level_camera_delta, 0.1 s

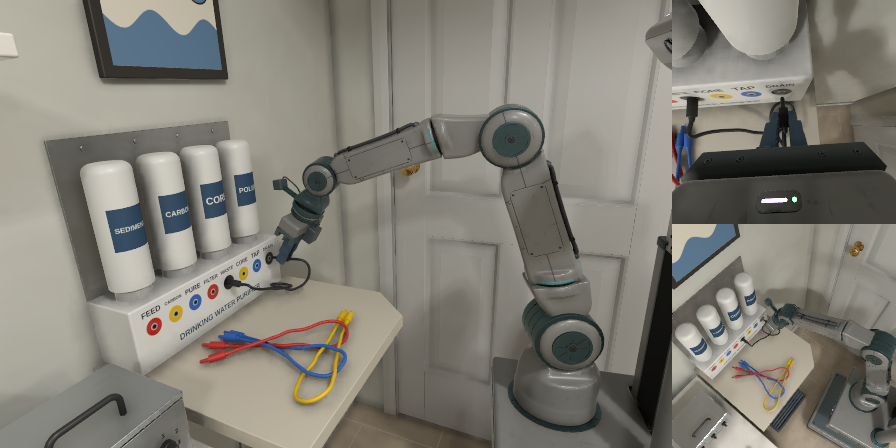R -139 339 872, -47 85 24, 46 0 89, 12. Base. Camera 424, -2 29 96, 100 6 0

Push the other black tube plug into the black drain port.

R499502500500501500494
